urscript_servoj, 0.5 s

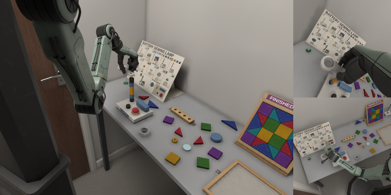R joints -21 12 120 -26 -103 34, 575 106 222, 1 1 -100, 90 -43 0, 22, tips 19 34 149, 31 74 150, 8 75 149, -14 52 68. Torso joints 785. Base. Camera -281 -465 704, 74 39 -54, 47 -88 2
servoj([-0.3589, 0.2103, 2.0993, -0.4582, -1.7977, 0.5878])
rq_move(206)
set_thumb([0.019, 0.034, 0.149])
set_index([0.031, 0.074, 0.150])
set_middle([0.008, 0.075, 0.149])
set_ring([-0.014, 0.052, 0.068])
set_torso([0.785])
set_base([0.000, 0.000, 0.0000])

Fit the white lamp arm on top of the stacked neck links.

servoj([-0.3591, 0.1885, 2.0780, -0.4544, -1.7580, 0.6080])
rq_move(239)
set_thumb([0.022, 0.062, 0.140])
set_index([0.029, 0.060, 0.145])
set_middle([0.007, 0.063, 0.144])
set_ring([-0.014, 0.051, 0.068])
set_base([0.000, 0.000, -0.0004])
